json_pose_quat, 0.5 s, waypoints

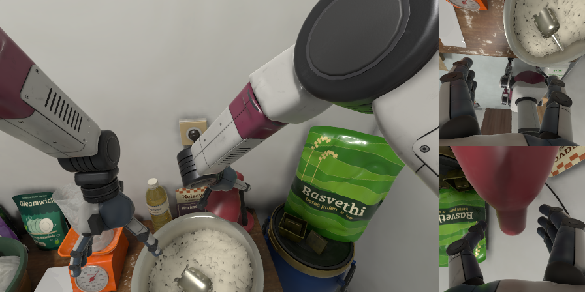R 769 -111 305, 56 -43 -71, 65 76 4, 92, tips 0 -55 145, 23 55 147, 0 54 147, -23 55 147. L 572 165 309, -24 0 -97, 0 -100 0, 126, tips 0 76 145, 23 -74 147, 0 -74 147, -23 -74 147. Camera 321 -13 727, 83 -12 -54, -14 -99 0
{"right": {"position": [0.769, -0.111, 0.305], "rotation": [0.364, 0.328, 0.865, -0.113], "gripper": 0.092, "thumb": [0.000, -0.055, 0.145], "index": [0.023, 0.055, 0.147], "middle": [0.000, 0.054, 0.147], "ring": [-0.023, 0.055, 0.147]}, "left": {"position": [0.572, 0.165, 0.309], "rotation": [0.002, 0.993, -0.001, -0.121], "gripper": 0.126, "thumb": [0.000, 0.076, 0.145], "index": [0.023, -0.074, 0.147], "middle": [0.000, -0.074, 0.147], "ring": [-0.023, -0.074, 0.147]}}

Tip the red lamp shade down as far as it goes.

{"right": {"position": [0.730, -0.112, 0.376], "rotation": [0.361, 0.327, 0.866, -0.113], "gripper": 0.099, "thumb": [0.000, -0.060, 0.145], "index": [0.023, 0.057, 0.147], "middle": [0.000, 0.057, 0.147], "ring": [-0.023, 0.058, 0.147]}}
